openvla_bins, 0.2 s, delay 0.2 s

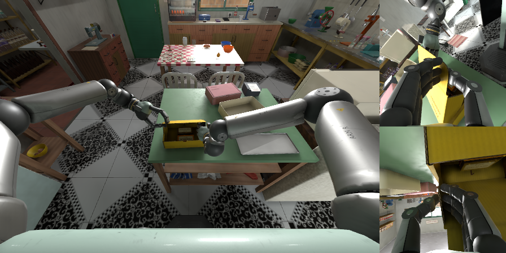R 81 6 703, -5 -30 95, -100 1 -5, 3, tips 0 -14 145, 23 5 147, 0 6 146, -23 8 147. L -120 -18 609, 86 51 9, -51 86 6, 3, tips 0 12 145, 23 -9 146, 0 -10 146, -23 -10 147. Base. Head 0 49. Camera 661, 0 -66 -75

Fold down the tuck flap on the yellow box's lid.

129 133 115 124 129 124 62 128 122 128 128 136 128 128 135 129 128 135 128 128 128 128 128 128 128 0 128 128 128 128 128 128 128 128 128 128 128 128 128 128 128 128 128
